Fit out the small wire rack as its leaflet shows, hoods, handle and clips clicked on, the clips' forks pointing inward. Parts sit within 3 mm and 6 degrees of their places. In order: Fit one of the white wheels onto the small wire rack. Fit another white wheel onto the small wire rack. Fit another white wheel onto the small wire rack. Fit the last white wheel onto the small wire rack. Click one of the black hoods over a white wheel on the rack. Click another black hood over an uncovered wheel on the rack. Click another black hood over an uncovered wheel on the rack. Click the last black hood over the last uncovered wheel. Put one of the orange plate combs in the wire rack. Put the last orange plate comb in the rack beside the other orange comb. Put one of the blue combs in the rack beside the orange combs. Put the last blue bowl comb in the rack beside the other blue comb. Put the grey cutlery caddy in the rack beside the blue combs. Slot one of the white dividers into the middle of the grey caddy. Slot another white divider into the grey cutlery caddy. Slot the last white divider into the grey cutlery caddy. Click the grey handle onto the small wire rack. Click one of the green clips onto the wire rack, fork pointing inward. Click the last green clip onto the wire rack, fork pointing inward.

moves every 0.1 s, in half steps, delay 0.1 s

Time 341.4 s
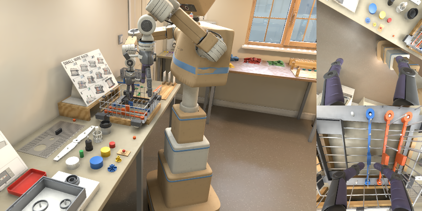C526 R460655598498600495471495404022t500481646i500519647e465566651 L493585465501600500478500597126t500575646i500426647e512511516

B477464525
R505496507 B473457530
B471453533
B472454532
B474459529
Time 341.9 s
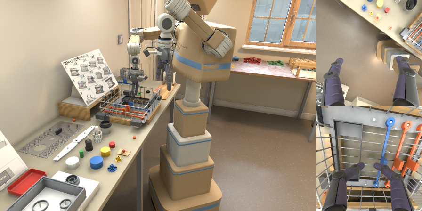C526 R467655611499600495480495402022t500481646i500519647e467566664 L512584482500600500469500595126t500575646i500426647e526511534

B479467523
B484475517
B491487509
hold
hold
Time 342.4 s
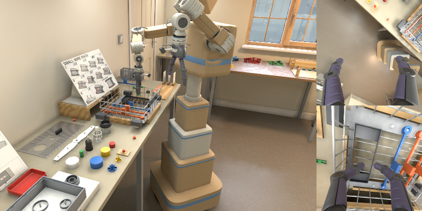C526 R471655622499600495487494401022t500481646i500519647e467566673 L525584497501600500462500592126t500575646i500426647e536511548

hold
hold
hold
hold
hold
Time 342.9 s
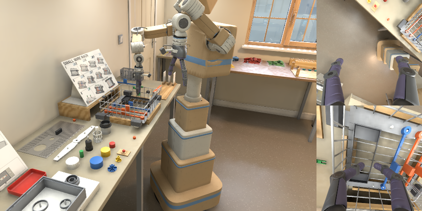C526 R471655621499600495487495401022t500481646i500519647e467566674 L525584496501600500462500592126t500575646i500426647e536511549

hold
R501492501
R503478503
R500460508
R495440520
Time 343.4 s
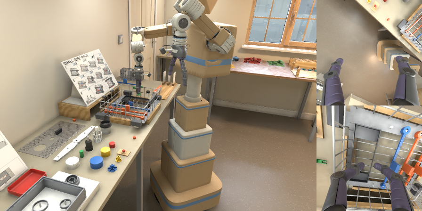C526 R471653621499600495487495401022t500481646i500519647e467565674 L525584496501600500462500592126t500575646i500426647e536511549

R488434537500502500500
R479446565501504499500
R471470587503504500500
R465494602503504500500
R464510610503504500500
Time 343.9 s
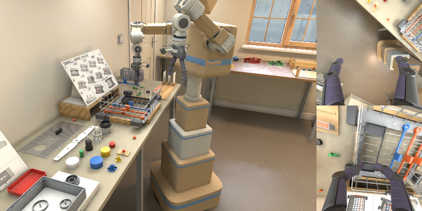C526 R467640633499600495485495401022t500481645i500519647e465557687 L525584496501600500462500592126t500575646i500426647e536511548

R465518611501506499500
R464520610501506499500
R465520608503504500500
R465520605503504500500
R462520608503506500500
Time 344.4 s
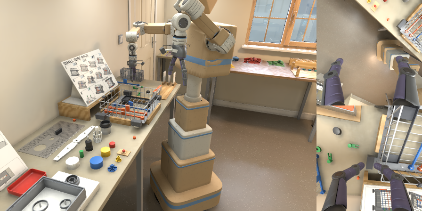C526 R457645661499600496481496402022t500481645i500519647e468560712 L525584496501600500462500592126t500575646i500426647e536511548

R465520605501506501500
R465520608501506501500
R464520610
R465520608503504500500
R463520607503506500500
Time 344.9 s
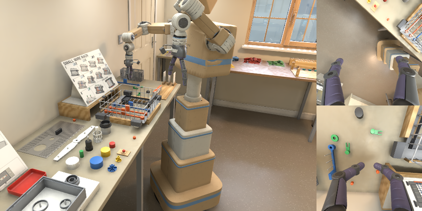C526 R447651689500600497477497403022t500481645i500519647e476561731 L525584496501600500462500592126t500575646i500426647e536511548

R463518607501506501500
R465520608503506503500
R465522605
R467524600501504501500
R472526582501504501500
